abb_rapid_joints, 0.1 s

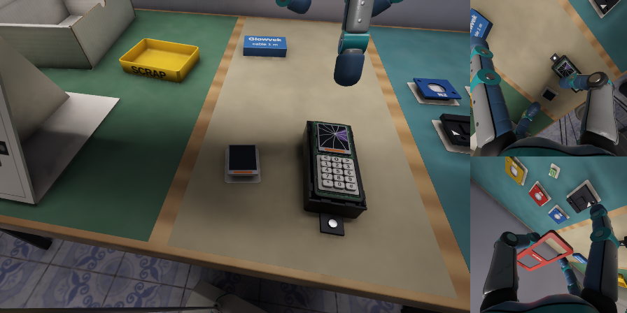R joints 101 61 -110 129 39 -55 9, 478 -181 164, 64 15 -76, -24 97 -1, 41, tips 0 -27 122, 80 0 120, 0 28 123, -87 0 113. L joints 110 34 -102 112 -85 59 20, 386 41 158, 14 -4 -99, 24 -97 7, 43, tips 0 29 114, 96 0 108, 0 -28 110, -96 0 108. Torso joints 471. Base. Head 24 52. Camera 145 30 237, 56 25 -79, 41 -91 0
T_ROB_R: MoveAbsJ [100.8,60.8,-110.4,129.3,39.1,-54.8,9.1], vmax, fine, tool0;
T_ROB_R: g_MoveTo 41.2;
T_ROB_R: Set_thumb [0.0,-26.6,121.7];
T_ROB_R: Set_index [80.0,0.0,119.7];
T_ROB_R: Set_middle [0.0,27.9,122.6];
T_ROB_R: Set_ring [-86.5,0.0,113.4];
T_ROB_L: MoveAbsJ [110.4,34.1,-102.1,111.8,-84.6,58.8,20.5], vmax, fine, tool0;
T_ROB_L: g_MoveTo 43.0;
T_ROB_L: Set_thumb [0.0,28.8,113.8];
T_ROB_L: Set_index [96.4,0.0,108.4];
T_ROB_L: Set_middle [0.0,-27.6,110.3];
T_ROB_L: Set_ring [-96.4,0.0,108.4];
Set_torso [470.9];
Set_base [0.0,0.0,0.0];
Set_head [23.9,51.8];

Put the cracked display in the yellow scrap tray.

T_ROB_R: MoveAbsJ [100.8,60.7,-110.4,129.3,39.1,-54.9,9.2], vmax, fine, tool0;
T_ROB_R: g_MoveTo 26.6;
T_ROB_R: Set_thumb [0.0,-1.4,107.8];
T_ROB_R: Set_index [80.1,0.0,119.6];
T_ROB_R: Set_middle [0.0,-11.4,97.4];
T_ROB_R: Set_ring [-86.7,0.0,113.3];
T_ROB_L: MoveAbsJ [105.5,27.0,-102.6,104.2,-82.8,58.9,18.0], vmax, fine, tool0;
T_ROB_L: g_MoveTo 47.4;
T_ROB_L: Set_thumb [0.0,30.6,112.0];
T_ROB_L: Set_index [96.9,0.0,108.4];
T_ROB_L: Set_middle [0.0,-29.2,111.6];
T_ROB_L: Set_ring [-96.9,0.0,108.4];
Set_head [23.8,51.7];
